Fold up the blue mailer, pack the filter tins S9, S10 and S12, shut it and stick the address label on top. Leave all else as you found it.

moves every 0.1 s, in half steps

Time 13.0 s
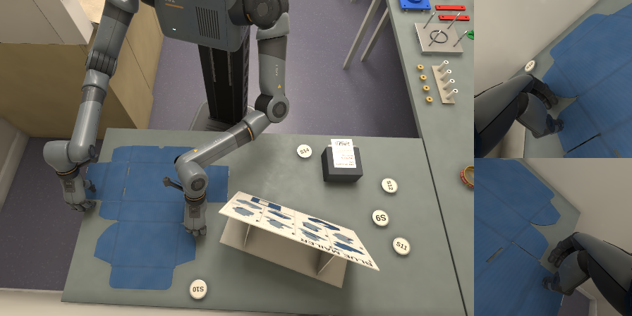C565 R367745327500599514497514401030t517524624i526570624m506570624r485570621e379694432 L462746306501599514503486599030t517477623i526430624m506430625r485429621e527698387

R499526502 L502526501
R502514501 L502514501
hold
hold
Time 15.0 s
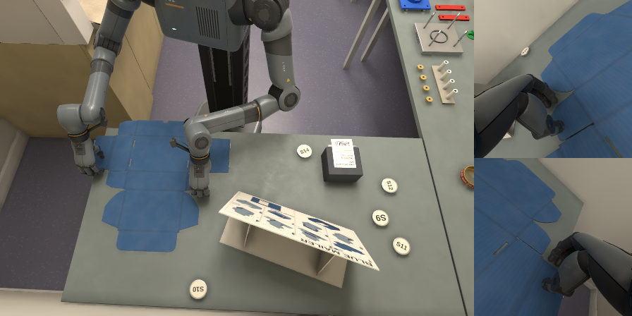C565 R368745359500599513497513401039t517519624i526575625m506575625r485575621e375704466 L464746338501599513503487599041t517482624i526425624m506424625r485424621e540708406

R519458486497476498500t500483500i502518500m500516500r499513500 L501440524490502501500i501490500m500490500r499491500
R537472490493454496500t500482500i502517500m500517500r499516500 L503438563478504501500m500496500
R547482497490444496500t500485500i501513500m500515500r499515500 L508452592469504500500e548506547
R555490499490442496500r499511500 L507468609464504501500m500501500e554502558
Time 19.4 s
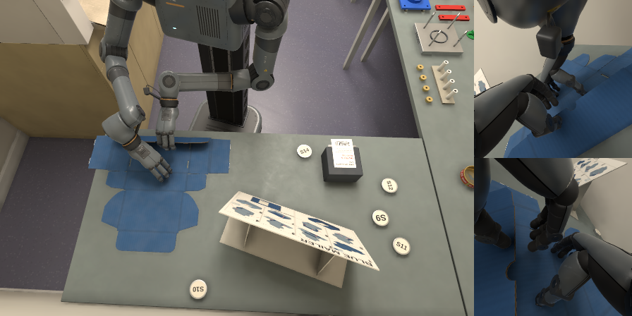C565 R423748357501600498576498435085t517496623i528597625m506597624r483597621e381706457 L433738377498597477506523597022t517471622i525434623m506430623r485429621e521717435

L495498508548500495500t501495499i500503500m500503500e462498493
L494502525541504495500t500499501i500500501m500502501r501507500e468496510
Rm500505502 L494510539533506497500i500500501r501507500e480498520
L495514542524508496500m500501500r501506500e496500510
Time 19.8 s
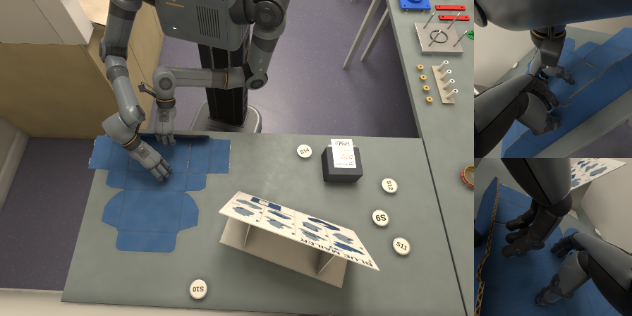C565 R423748357501600498576498435085t517496624i528597625m506597625r483597621e381706457 L432738385500600506509494599020t517470623i525435624m506433624r486436621e514717436

Rm500506501 L498518529519508496500t500498500i500502500m500503500r500504500e503500499
Rt500503500 L499522513518508497500t501495499i500503500r500503500
L499528502514506500500t501494499i500504500m500503500
L498532496510504499500t501493498i500504499m500503499r500502500
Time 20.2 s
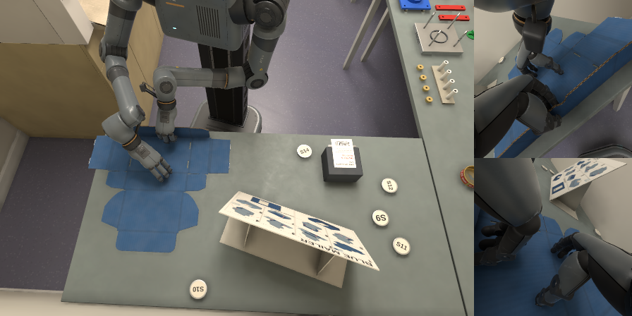C565 R423748357501600498576498435085t517496624i528597625m506597625r483597621e381706457 L432742389502599516514484598015t517468622i525438624m506435624r486439621e515717437

L498530496507504497500t501493498i500504499m500503499r500502500
L498524499t500492498i500504499m500503499r500502500
L498520499i500503499
L500518500t500493498i500503499m500502500r500502500
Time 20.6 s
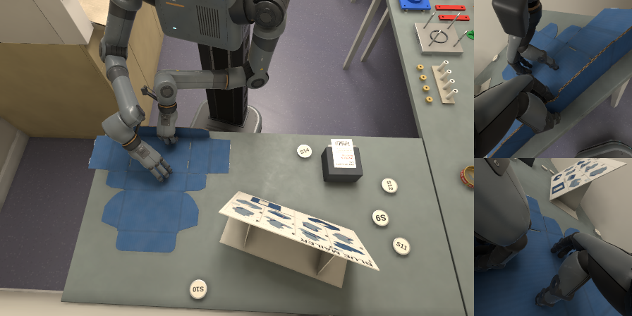C565 R423748357501600498576498435085t517496623i528597625m506598625r483597621e381706457 L432748390503598519516481597005t517462621i524443623m506439623r486441621e515717437

L499512502t501492498i500503499m500503500
L499506502t501492498i500504500
Rm500506501 Lt501491497i500505499m500502499r500501500
Lt501490497i499507498m500503499r500502500
Lt501489496i499509497m500503499r500503500
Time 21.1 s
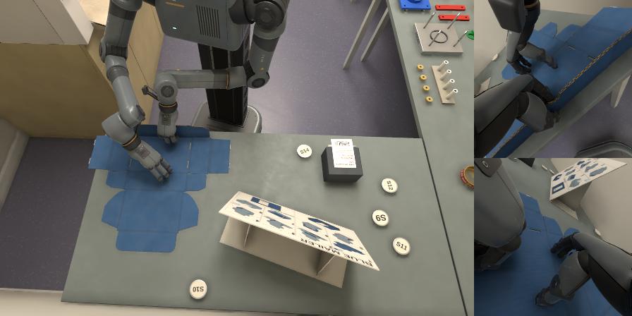C565 R423748357501600498576498435085t517496623i528597625m506597625r483597621e381706457 L432748391503598518516481597001t517460621i524443623m506442622r487443621e516717438

Lt501488496
R497526501t500505501i500498500m500500501r500499500 Lt502487495i499510497m500503500
R497504501t500510500i499492500m500492500r501493500 Lt502486495i499511496
R497474498506500499500t500504500i500499500m500499500r500494500 L500502496t502484494i499512496r500501500
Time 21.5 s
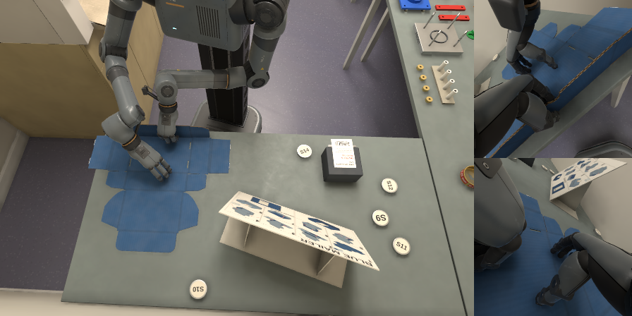C565 R423748358501600499576498435080t517500624i528594625m506598625r483595622e380706457 L432748391503598518516481597000t517460621i524444624m506445623r487446621e516717438

R494444487505502492500t500511501i500495501m500495500r500495500 L509482496t502482493i499512495m500503499
R493426474505504482500t501523499i499488500m500492499r500495500 L521462497t502481492i499513495m500504499r500502500
R487434456509508468500t500501500i500499500m500498500r500499500 L534458498500502500500t502481492i499515494m500505498
R481454441513512456500t500497499i500500499m500495500r500496500 L545466496502504501500t503480491m500506498r500505498
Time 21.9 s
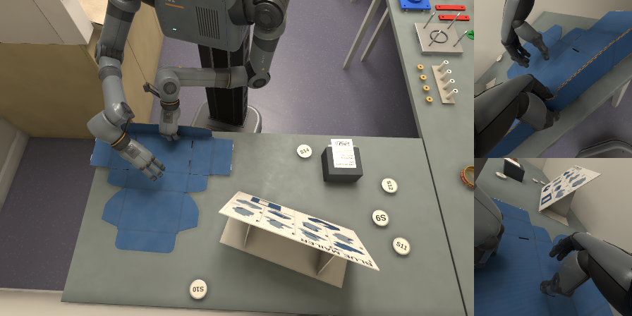C565 R421734352515599503573491433054t517516624i527585625m506589624r484589621e379703451 L436742390503598519516481597000t517459622i524444624m506445623r487446622e518717438

R481480433513512454500i500501499m500497500 L550476492t503478490i499516493m500506497r500506497
R481500433512512455500 L553482491501504498500
R482518439509512460500t500499500i500498500 L556488493
R485530448507510467500 L553494495500502500500i499514494r500504498e544498505
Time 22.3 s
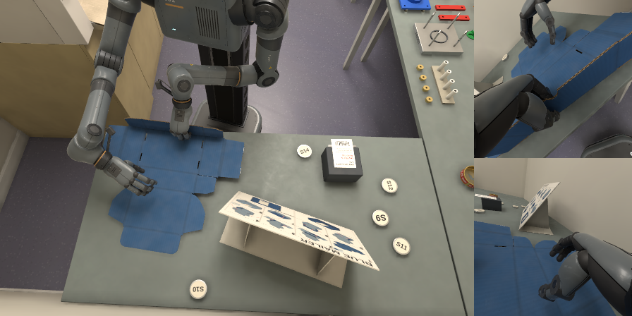C565 R418733338547588509561475425062t517508623i527586624m506586624r484586621e383700438 L448737388504598519519481596000t517460622i524445624m506445623r487447621e526717441

R492536471506506480500 L533498497
R498538492
R499540502 L500500500
R500538507 L498496499
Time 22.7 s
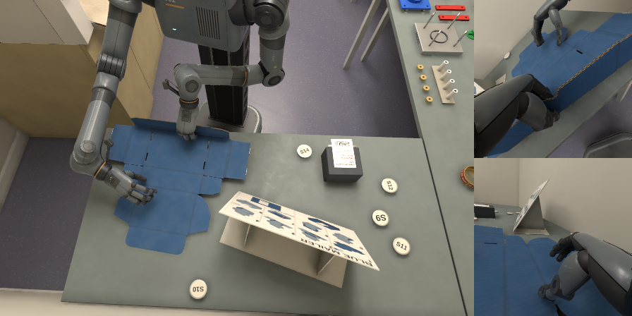C565 R417741334556583510557471423062t517508624i527586625m506586624r484586621e386699433 L452737388504598519520481596000t517460622i524445624m506445623r487446621e530717441

R501536510 L498480492
R501534510 L497460482
R500524507 L497448472
R503522507 L495446464
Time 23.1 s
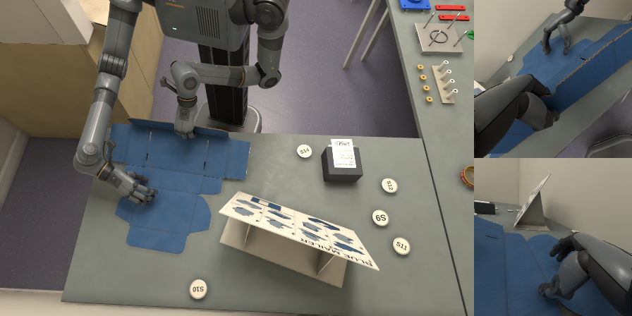C565 R417745335555583510557471423059t518511623i527586625m506586624r484586621e387700434 L452730385504598519520481596000t516459622i524445624m506445623r487446621e526717437

Rt498495500 L491448454
L492450450
Rt497493500 L492458452
Rt497493500 L492468457t505479490i499515493m500506497
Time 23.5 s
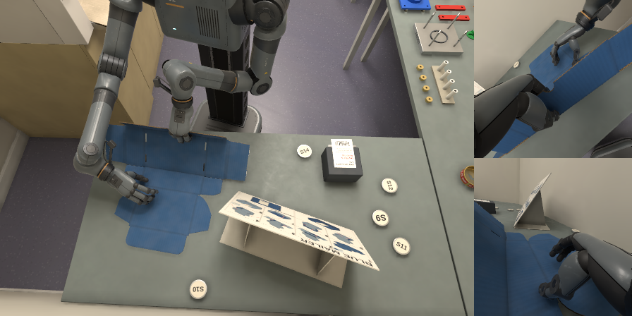C565 R417745335554583510557472423059t518511623i527586625m506586624r484586621e387700434 L450719375504598519520480596000t516459621i524445624m506445623r487446621e517716429

Rt497492500 L491476459
Rt496492500 L494482465
Rt496491500 L500504500
Rt496491500 L504528538
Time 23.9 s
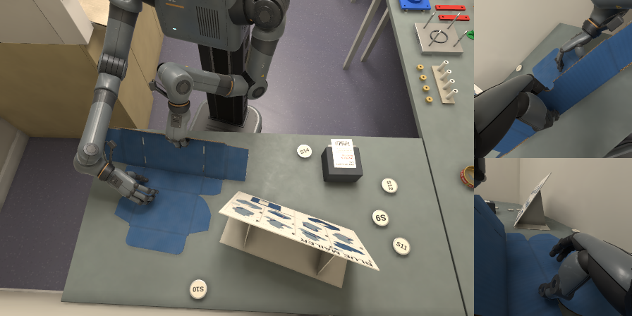C565 R417745335555583510557472423060t518510623i527586625m506586624r484586621e387700434 L450716371504598520520480596000t517459621i524445624m506445623r487445622e513716425

Rt496491500 L508542555
R503512507t496489499i500502500m500502500r500502500 L509550553
R502488504t496485499i500504500m500504500r500504500 L506556546e549504538
R496460502499502497500t497485499 L506554539e543502532
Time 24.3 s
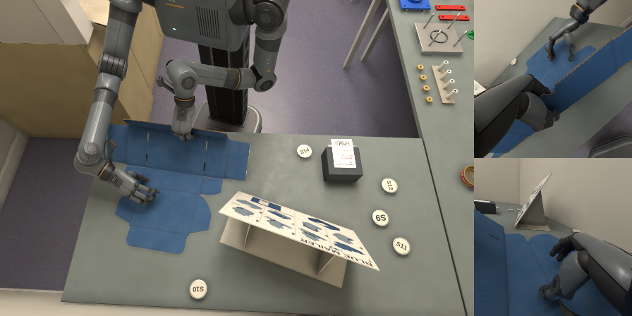C565 R418744336554583511558472423069t515503623i527588625m506588624r484588622e387700434 L451727382504598519520481596000t517459621i524445624m506445623r487446621e523717435

R472438492499510494500t499494499 L504534524
R449434484503518492500t502504500 L502514511
R430448479505526492500t503507501 L501518510t504479491m500507497r500503499
R421464476506530487500t502506501 L501532513
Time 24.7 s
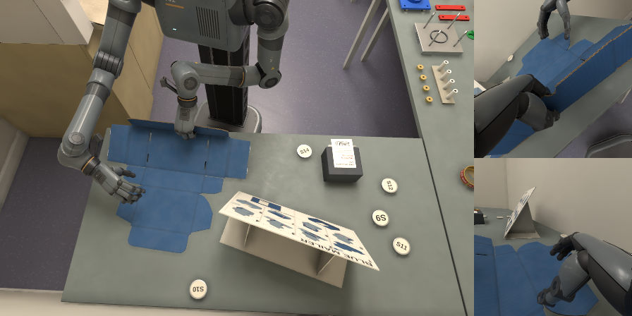C565 R408731333559580505546471416073t516500623i527590625m506590624r484590621e382699437 L452732386504598519520481596000t517459622i524445624m506445623r487446621e527717439

R416478473505536484500 L503538514
R417490474505542482500 L503540514e528496501
R425506481501546479500 L502542511e527496495
R432516488498550477500 L502542508
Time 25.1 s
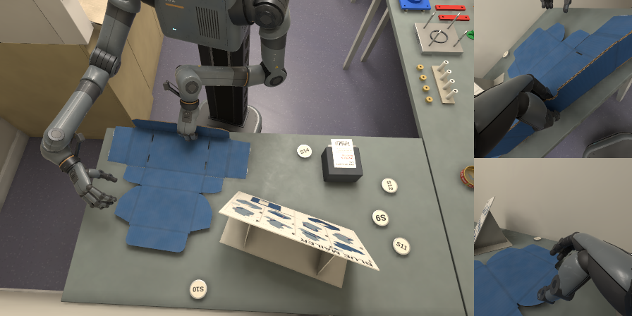C565 R390728327569571487514470406070t516503624i527590625m506590624r484590621e380699439 L452741389504598519519481596000t517460622i524445624m506446623r487447621e533717440

R440524490497550475500 L500542507
R446532487496548476500 L501538506t503483493i499511495m500504498r500502499
R459544479496542481500 L501522503497500501500t501494498i500504498m500502499r500501500
R469556474495530485500 L501504503492500502500t500501500i500499500m500499500r500499500
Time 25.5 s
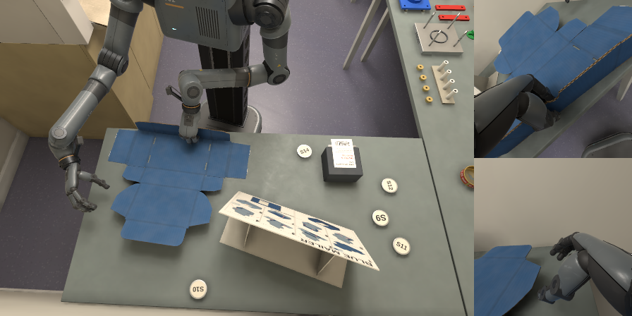C565 R378734322571558460475468409070t517503624i527590625m506590624r484590621e385704444 L452748390503598517519482596000t517461622i524445624m506446623r487447621e535716442

R484560473498516492500 L501502503489502502500m500498500r500498500
R495554478 L500502500489500502500t500501499i500498500m500498500r500497500
R501532487 L500508500489500502500t500501499i500497500m500497500r500497500
L501518498486500503500t500504500i501494500m500494500r499493500
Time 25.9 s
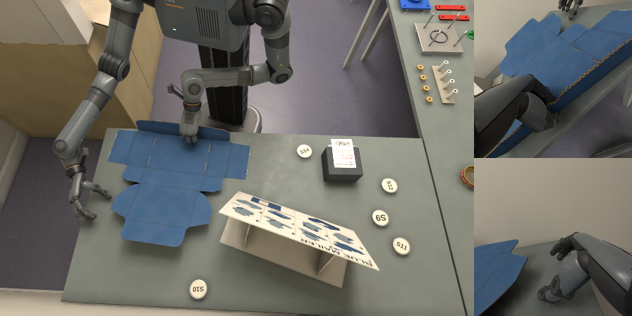C565 R376745317571554455467468411070t517503624i527590625m506590624r484590621e387702437 L452749390502600509520491598004t517464622i524443624m506443623r487444621e539716443

L502522497486500503500t500506501i501494501m500494501r499492500
L501526498489500502500t500507502i501490503m500494502
R498502499 Lt500506501i501488503m500493503
L501524498t500505501i501485504m500492504r500498500
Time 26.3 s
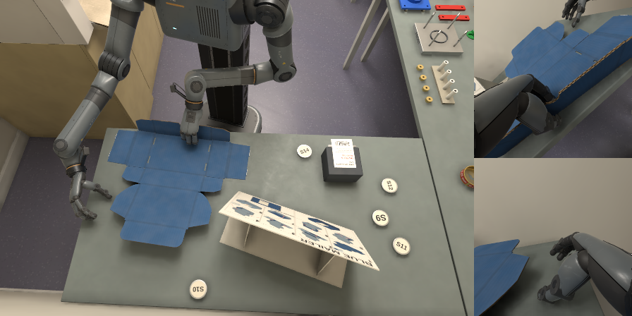C565 R376744318570555455467468411070t517503624i527590625m506590624r484590621e387702436 L452750389499600500520501598009t517468623i524445622m506442622r486437621e541715443

R498504496500500500500 L502526497502500497500i501484504m500491504
Lt500506502i501483505m500490505
Li502482505m500489505
R503504495 Li502481505m500488505
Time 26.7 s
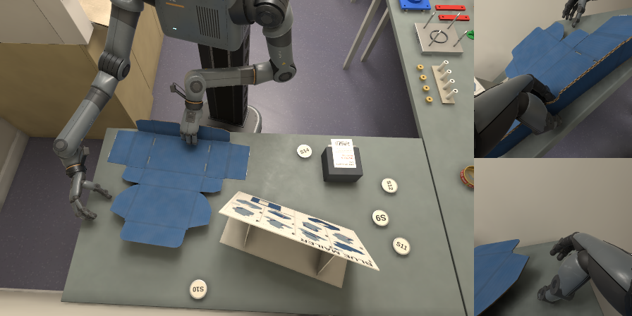C565 R376744318570554454467468411070t517503624i527590625m506590624r484590621e387702437 L452749389499600499520501598012t517470623i525442622m506441623r486436621e541715443

R521504485502502501500 Li502480505m500488505
R542502475501502503500 Li502480504m500488505r500501500
R555500476 Li502479504m500488505
R556502483 L502528497i502478504m500487505
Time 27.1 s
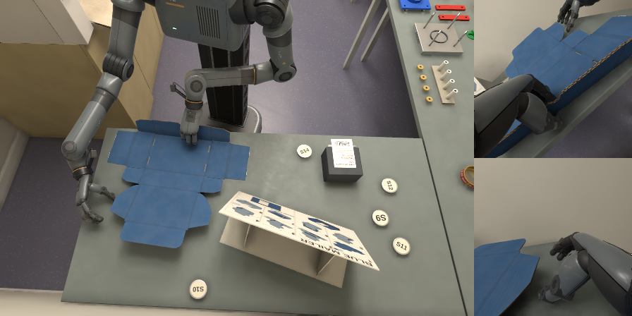C565 R384744315569555454467467411070t517503624i527590625m506590624r484590621e391704437 L452749389498600499520501598016t517472624i525441623m506439623r486436621e542715443

R550496489500498496500 Li502478504
R536484492499494490500 Lt500502500i502477504m500487505
R525472497500490486500 Lt500499500i502477504m500487505
R518462502501486484500t501500500 Lt500497499i502478503
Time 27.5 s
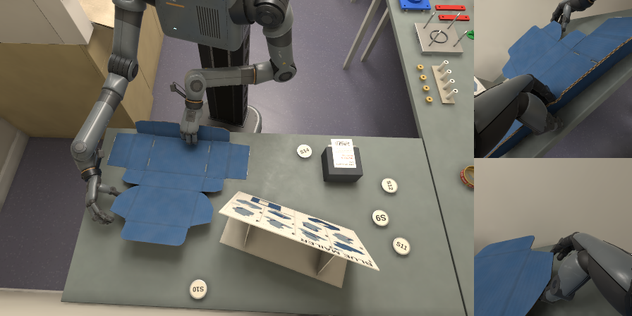C565 R393740314575551456469469410070t516503624i527590625m506590624r484590621e393705438 L452749389498600498520502598021t517474624i525437625m506436625r486437621e542715443

R515456510504484486500 Lt500496499
R515450517506482487500
R516448527507478493500 Lm500491504
R518448535508476498500t502500500
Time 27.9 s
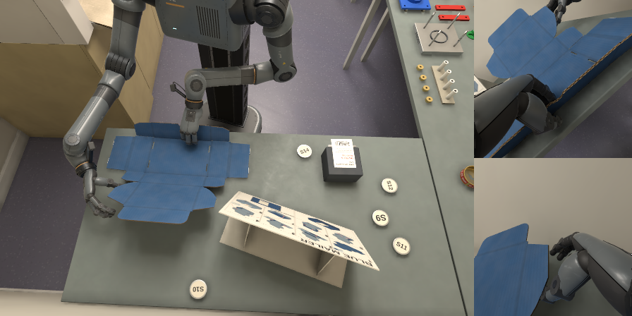C565 R397728320584545469479474406070t516504624i527590625m506590624r484590621e390705440 L452749389498600498520503598020t517470624i525434626m506434625r486437621e542715443

R521450549509474501500 Lm500492503
R524454563512472503500 Li502484501m500493503
R528464572510472511500
R532480577508474517500t503498500 Li501485501m500494503
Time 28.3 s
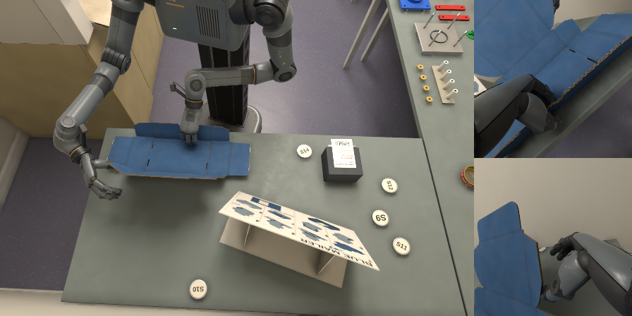C565 R403718334585551490500480402068t516506624i527590625m506590624r484590621e384706448 L452749389499600497520503598020t517470624i525434625m506434625r486437621e542715443

R536502577505474518500t503497500
R542522572503474518500t503496500 Lt500497500i500497501m500499501r500504500
R545544557503474521500 Lt501492498i500504499m500502499
R545560541503474521500t504496500 Lt501488496i499507498m500504499
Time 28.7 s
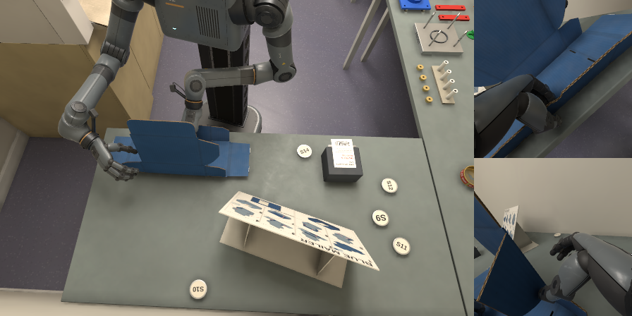C565 R410720350578562505519484403069t515505624i527590625m506590624r484590621e382707458 L452749389499600497520503598017t517469623i525435624m506435624r486438621e542715443

R543568525503474521500 Lt501490497
R538568515501476522500 Lt500495498r500496500
R532562509494478520500 Lt500496499i500504500r500501500
R523550508494482517500t499503500m500497500r500498500 Lr500501500
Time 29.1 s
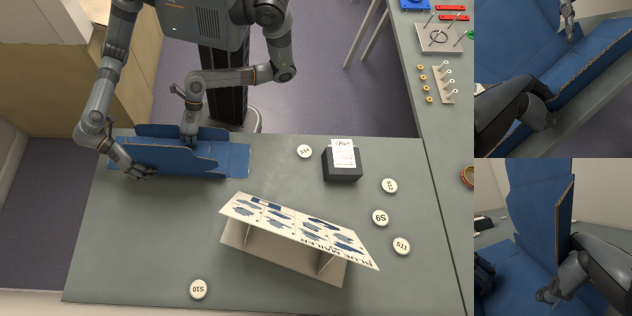C565 R419736356563575520541489410073t519501623i528592624m506590624r484590621e382707456 L452749388498600498520503598006t517461621i525438623m506439623r486439621e542715443

R513530506496490510500t498506500i500499500m500495500r500496500 Lt500497499
Rt498506500m500495500 Lt500498500r500501500
Rt499506500m500495500r500496500 Lt501500500i500502500
Rt500505500r500496500 Lt500501501m500499501
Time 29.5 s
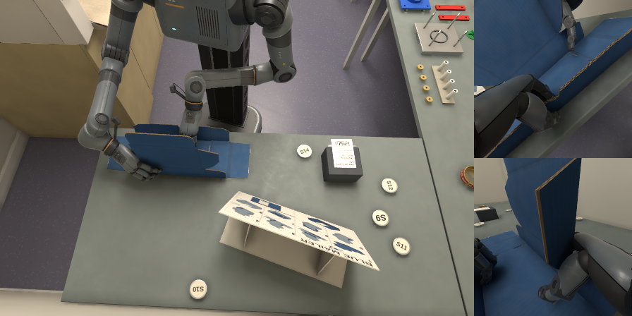C565 R420740357559578521546490412065t517507623i528593624m506585624r484586621e383707456 L452749388498600498520503598007t517461622i525438623m506439623r486441621e542715443

Rt500510500i499492501 Lt500502501i500501501
Rt501519499i499486501m500496500 Lt500503501i500500501
R501504498t502527496i499481500m500494499 Lt500503500r500501500
Rt501519497i499484500 Lt500504500r500495500
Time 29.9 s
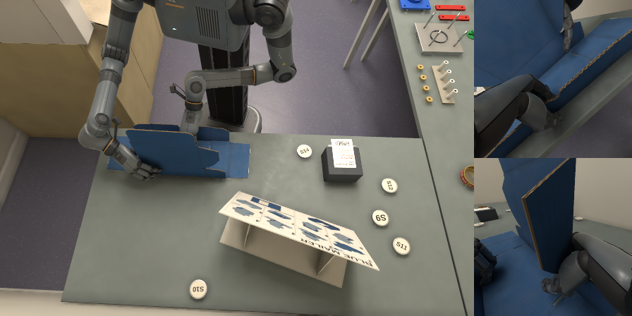C565 R421740357559578521546490412042t518525622i527587625m506580624r484583621e383707456 L452749388498600498520503598009t517464622i525438623m506439623r486441621e542715443

Rt500509498i499483499m500492499r500496500 Li500499501m500498501
R496502495t500499500i499489499m500495500r500495500
R483492478502510497500t500497501i500497500m500500501r500499500 Lt500497500i500501501m500499501
R471480456503520495500i500504500m500505500r500504500 L505524503t500494499i500502500m500500501
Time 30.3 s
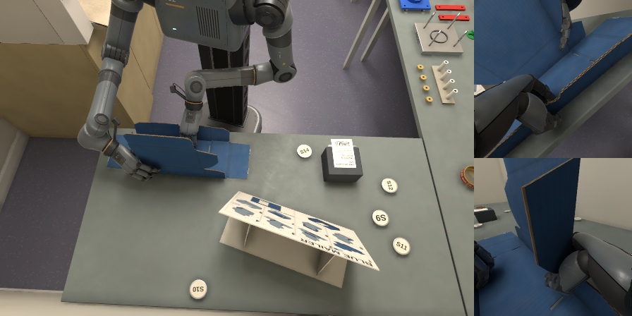C565 R419739355560577520543489410030t517531621i527581625m506574624r485579621e383707455 L452749388498600498520502598011t517467622i525439623m506439623r486436621e542715443

R464482437501522498500t500498500m500504500r500503500 L501514498513500494500t500492498i500503500r501506500
R458494428499520502500i500504500r500501500 L500504493520500491500t501492498i500504500
R442508442497516508500r500497500 L500500496521500492500t502485495i499508498m500503499
R426518463496514514500 L500500500519500493500t503479491i499511496m500505498
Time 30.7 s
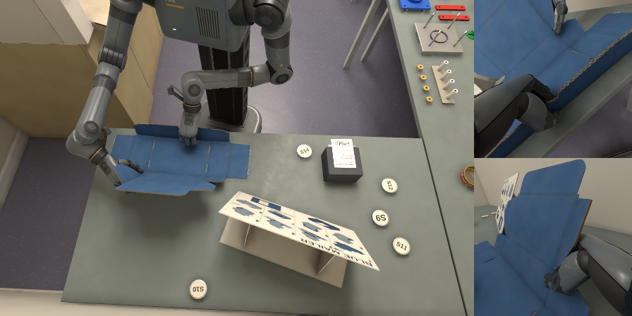C565 R410737342562578511530490405037t517529621i527587625m506578624r484582622e382704447 L452749388501600508520492598003t517461622i524443623m506440623r486442621e538716442

R421516486497514519500 L501496503518500495500
R422512500498514525500t500492502i500499500 L500496504517500496500t502481492i499512496m500504499r500502500
R425510510500516531500t500488502i500498500m500501501 L501510503e495500492
R435512513501518536500t500488502i500497500 L501522503i499513496m500504499r500502500
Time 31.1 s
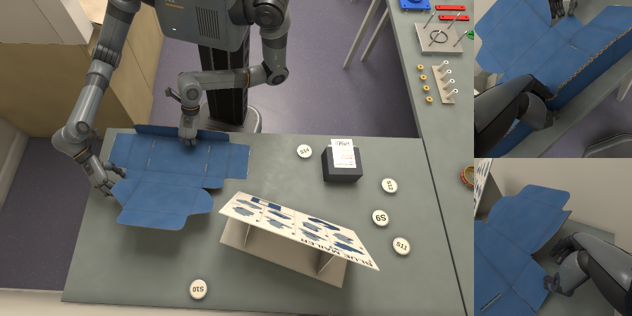C565 R392740340548588504521493402043t517523623i527586625m506578624r484580622e377702450 L452749388503598518519482596000t517458621i524443623m506443622r487443621e535717441

R462512526501520539500i500496500 L502522501t503480491m500504499r500502500
R489514543503520537500t500496501i500496500 Lt503479490m500504499
R505512555504518531500i500496500 L502520504504502498500
R510508556504516524500i500496500
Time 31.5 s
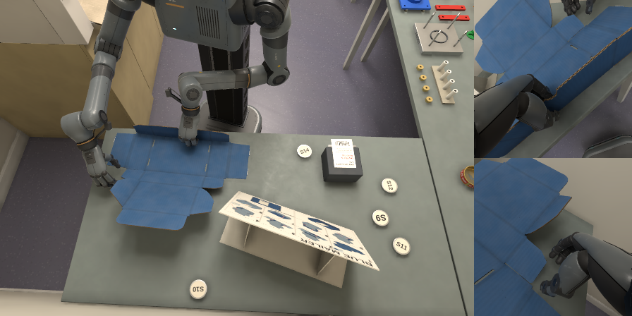C565 R387743348525597500509498400048t517516624i527582625m506579625r484580622e376704462 L452749388503598517519482597000t517459622i524444623m506445622r487445621e535716441

R507504533503510514500t500499500
R502502511
hold
hold
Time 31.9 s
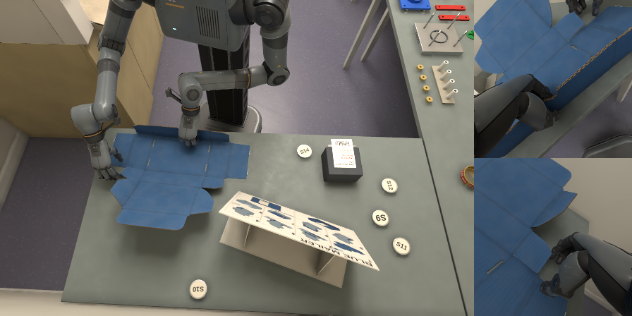C565 R388743354517599500502500400048t517514624i527580625m506579625r484580622e377706467 L452749388503598518520482596000t517459622i524445623m506445622r487445621e535716441

hold
R499502497
R495502482495502485500t500494500i500505500m500506500r500505499 L502516504501500498500t502489496i500505498m500502499
R488500455487504464500t500489500i501512500m500511500r499510499 L502510504496500500500t500501500i500501500m500501500
R480498435480508449500i501511500 L502502501491502499500i500499500m500499500r500499500
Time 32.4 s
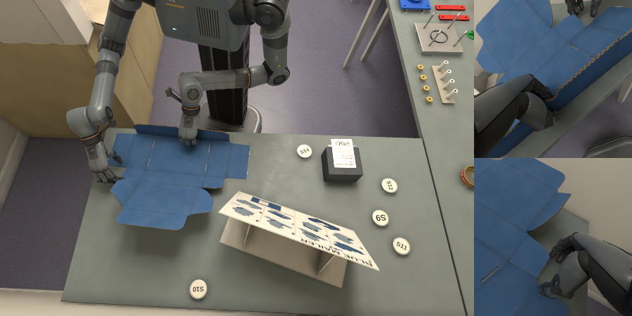C565 R387743349530595496501496400059t517509624i527585625m506584625r484584621e378706464 L452749388502599516519484597000t517460622i524444623m506445623r487445621e535716441

R478498429478508446500i501505500 L501494498490502501500t500501500i500498500m500498500r500498500
R480498431478508446500 L501496498489500502500t500501499i500497500m500497500r500497500
R482498432478510446500 L499506497489500502500t500502500i500497500m500497500r500496500
R483502433479510447500 L499518497487500501500t500502500
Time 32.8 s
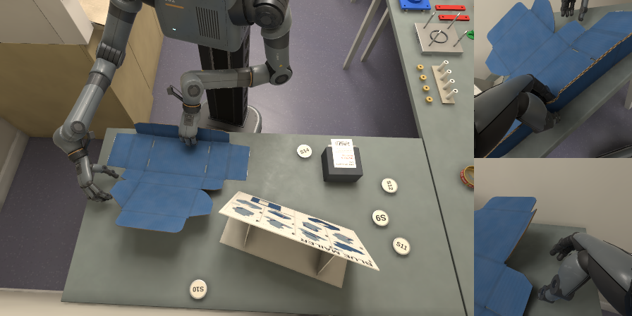C565 R384742335561577482492483402070t517504624i528590625m506590625r484590621e380705452 L452749388501600509520491598004t517463622i525442623m506442623r487443621e538716441

R484504435480508449500 L500520496487500501500
R499502445483506456500 L501524498492500502500i500497501
R536502466490500470500 L503522499497500501500i500495502m500498501
R566504482495494485500 Li501493503m500496502
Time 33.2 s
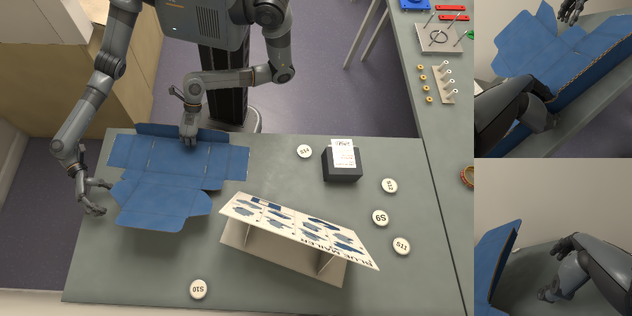C565 R386741322584546470480474405070t517503624i527590625m506590625r484590621e385700435 L451750387499600500520500598004t517465622i524445621m506443621r486441621e540715442

R573504489498492492500 Li501492503
R572502491500494493500 Li501491503m500495502
R567502491500494493500 Li501490504m500495503
R561498494500494496500 Lt500499499i501489504
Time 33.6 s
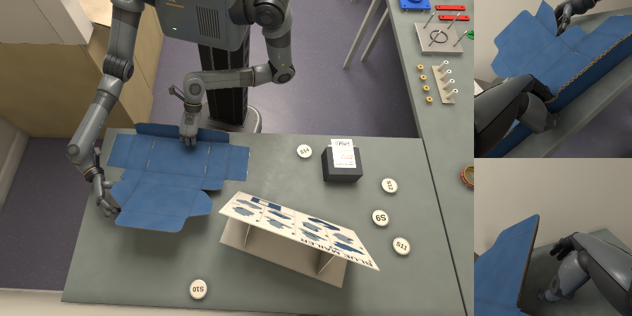C565 R402741320588541474484474405070t517503624i527590625m506590625r484590621e391703435 L451750387499600500520501598005t517464622i524444621m506443621r486441621e540715442

R550488499500496496500 Li501489504m500494503r500499501
R541482507500494496500 Li501488504
R524472515502490497500 Lt500499500i501487505
R512464522504486500500 Li501486505m500493504
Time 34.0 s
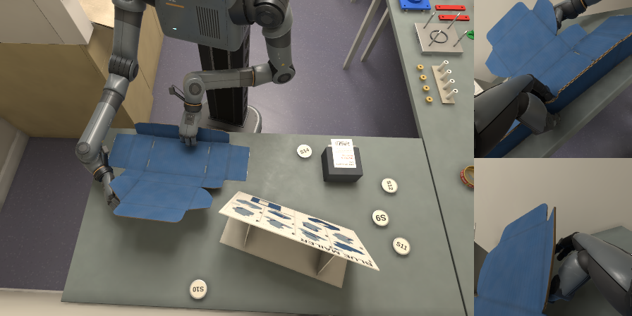C565 R411736322590538479488475404070t517503624i527590625m506590625r484590621e393706438 L451750387499600499520501598005t517464621i524444621m506442622r486441621e540715442

R510464530506482502500 Li501485505
R511466535508478505500 Lt500498500i501484505
R514476542510474514500 Li501484505
R515486547510472521500 Li501483505m500493504
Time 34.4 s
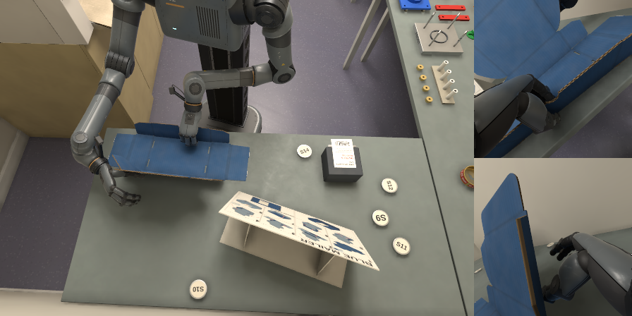C565 R414729331589545496505480402069t516504624i527590625m506590625r484590621e389706443 L451749387499600499520501598005t517464622i524444622m506441622r486440622e540715442

R516496553508472529500 Li502482504m500493503
R515508555505474534500t501499499 L502524497502500497500i502481504m500493503r500500499
R513522551500476533500
R513532546498476529500t500497499 Li502480504
